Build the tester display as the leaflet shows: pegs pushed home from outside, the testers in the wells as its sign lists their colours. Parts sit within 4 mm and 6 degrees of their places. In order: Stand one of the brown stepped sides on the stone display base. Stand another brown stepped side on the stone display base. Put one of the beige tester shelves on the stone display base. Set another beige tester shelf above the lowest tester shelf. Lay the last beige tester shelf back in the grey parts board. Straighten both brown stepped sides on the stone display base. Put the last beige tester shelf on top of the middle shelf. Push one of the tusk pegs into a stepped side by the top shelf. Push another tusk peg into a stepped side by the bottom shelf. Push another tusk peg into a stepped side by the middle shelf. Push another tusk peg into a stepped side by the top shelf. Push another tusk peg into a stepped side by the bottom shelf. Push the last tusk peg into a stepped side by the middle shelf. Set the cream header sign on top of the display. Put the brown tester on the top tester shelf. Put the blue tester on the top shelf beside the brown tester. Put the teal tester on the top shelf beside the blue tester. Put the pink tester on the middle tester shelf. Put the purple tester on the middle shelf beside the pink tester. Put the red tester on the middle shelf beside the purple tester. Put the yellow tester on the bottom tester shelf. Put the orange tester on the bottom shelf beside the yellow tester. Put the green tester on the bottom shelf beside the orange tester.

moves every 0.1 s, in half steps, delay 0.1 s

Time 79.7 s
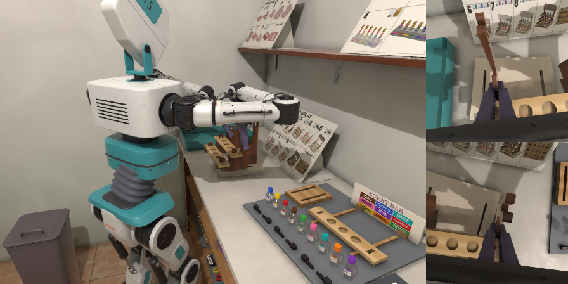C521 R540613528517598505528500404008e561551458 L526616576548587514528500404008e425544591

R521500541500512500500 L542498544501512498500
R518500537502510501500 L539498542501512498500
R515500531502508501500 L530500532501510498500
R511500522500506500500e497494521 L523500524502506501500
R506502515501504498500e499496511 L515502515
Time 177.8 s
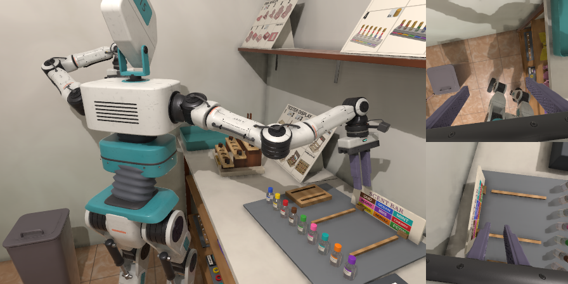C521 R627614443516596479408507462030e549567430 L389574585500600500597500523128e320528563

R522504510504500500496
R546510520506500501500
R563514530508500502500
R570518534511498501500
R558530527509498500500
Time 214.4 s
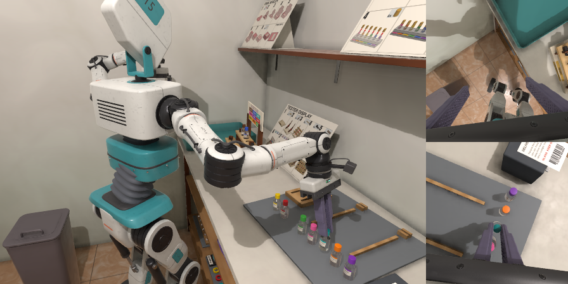C521 R585629406516597479420500440016e509562382 L429574592500600500599500485128e358528596

R577472563500496500500e585492544
R573474571500496500500
R545470584501494498500
R513468594499494497500
R480466596501494498500
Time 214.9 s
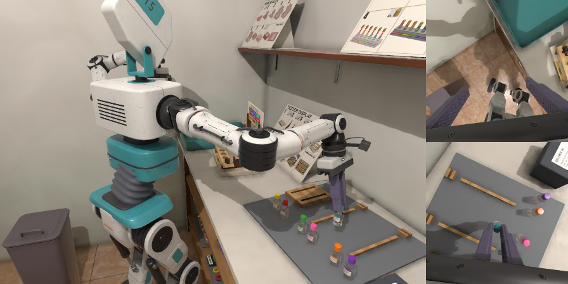C521 R601621426516597480423500436016e529559393 L430574592500600500599500485128e358528596

R456466592502494501500
R447466589500496500500
R444468590500496500500
R445468588501496503500
R447468589501496503500
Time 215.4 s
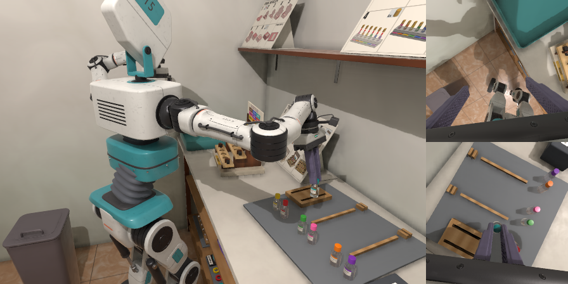C521 R591613449518596481426501433016e537556400 L429574592500600500599500485128e358528596

R447468589501496503500
R447466589500496500500
R445466588500496500500
R445468588501494503500e539474567 Le498500499
R447468589501494503500
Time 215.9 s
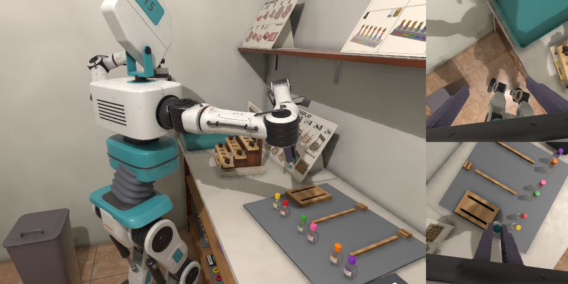C521 R574603476519596481429500429016e548552414 L429574592500600500599500485128e358528596

R447466589500496500500
R446466591502496501500
R447466589502496501500
R447468589502496501500e510446590
R446468591500496500500e500428589
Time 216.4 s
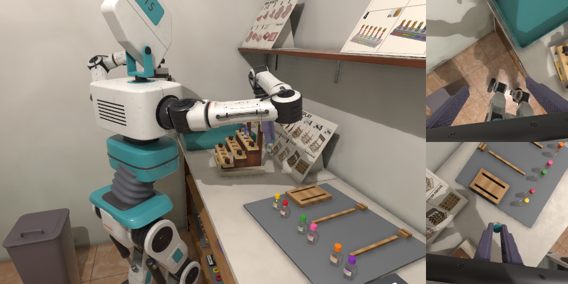C521 R561594498519597482432500427016e556543437 L430574592500600500599500485128e358528596

R447466589500494500500e488422589
R447466589502494501500e478426586
R448466588502496501500e474440586
R447468589502496501500e466448588
R453476595502494501500e460454590
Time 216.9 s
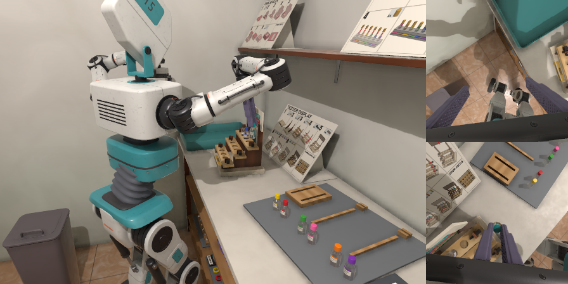C521 R544584525520596482435499424016e552524462 L430574592500600500599500485128e358528596

R464488595503494499500e461474588
R492518589503494499500e473502579
R521548582502494501500
R541568568502496501500
R546574553501496498500
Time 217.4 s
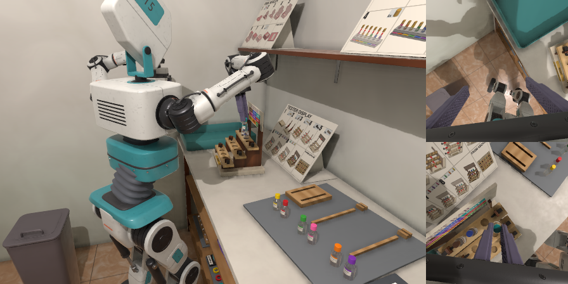C521 R541588549520597484439499421016e543520485 L429574592500600500599500485128e358528596

R531562531
R513544509
R504522500
hold
hold
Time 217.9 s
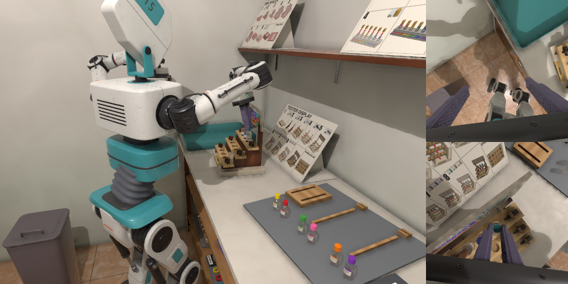C521 R547600555521597484440500420016e544528492 L430574592500600500599500485128e358528596

R501502498
R501506498
R500510500
R498512499
R498512499
R500510500
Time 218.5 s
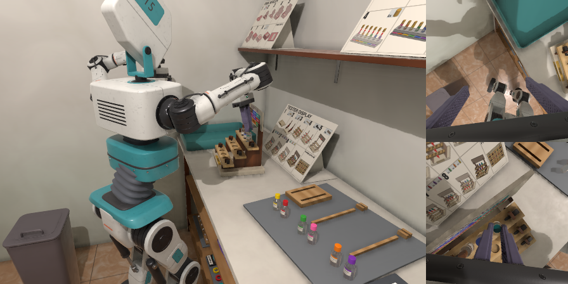C521 R547602555521597484440500420016e544529492 L430574592500600500599500485128e358528596

R502510501
R500510500
R500510500
R500516500
R500500500
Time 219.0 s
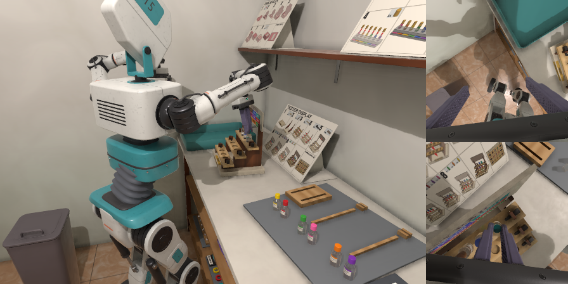C521 R547604555521596484440500420016e544530492 L429574592500600500599500485128e358528596

hold
hold
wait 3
R500500500500500500515
R500500500500500500513
hold
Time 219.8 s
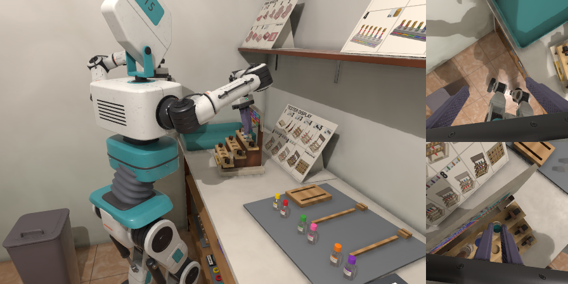C521 R547604555521596484440500420016e544530492 L429574592500600500599500485128e358528596

hold
hold
hold
R501492498
R501472498
R497456485
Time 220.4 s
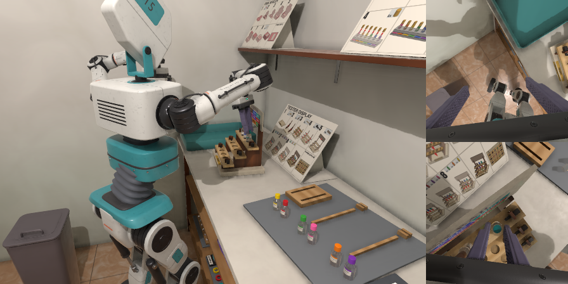C521 R547603555521596484440500420029e544530492 L430574592500600500599500485128e358528596

R488460448
R482470413
R479478397
R480486394
R489496391e521496402
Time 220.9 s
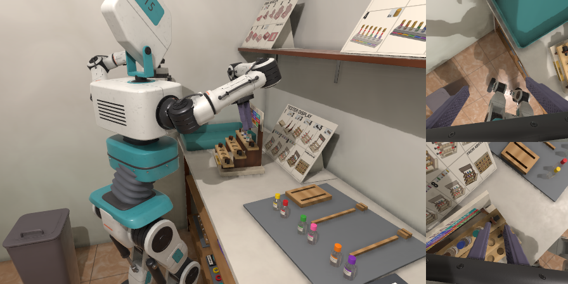C521 R543594539521597485440501420029e549524477 L430574592500600500599500485128e358528596

R498504390499502502510
R510512389
R522520393
R531528396
R537532399
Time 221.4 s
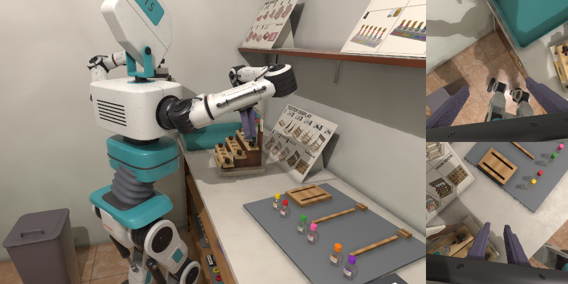C521 R544595509521597486440501420039e554528448 L430574592500600500599500485128e358528596

R538532400
R537532399
R538530400
R538530400
R538532400
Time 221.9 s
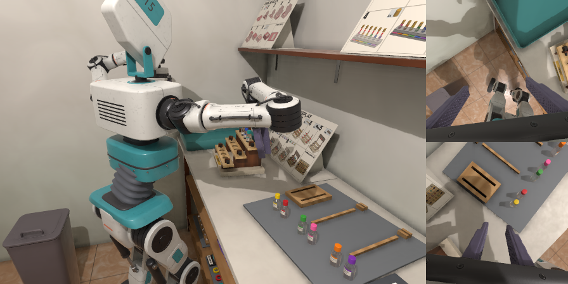C521 R553603484520597486440501420039e549547417 L430574592500600500599500485128e358528596

R538532400
R538532400
R537532402
R538532400e420520438
R539532398e424492447
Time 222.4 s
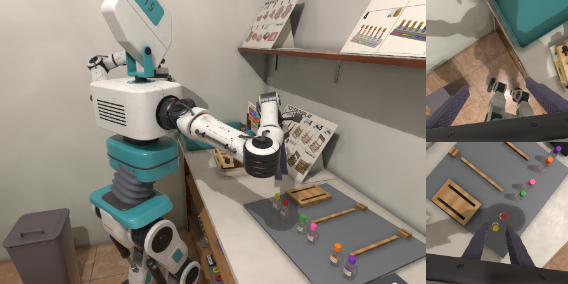C521 R565613455520597486440501420039e531566395 L430574592500600500599500485128e358528596

R539530398496502498500e427480451
R540530401e434484462
R540530401e444496474
R535528407
R529522425
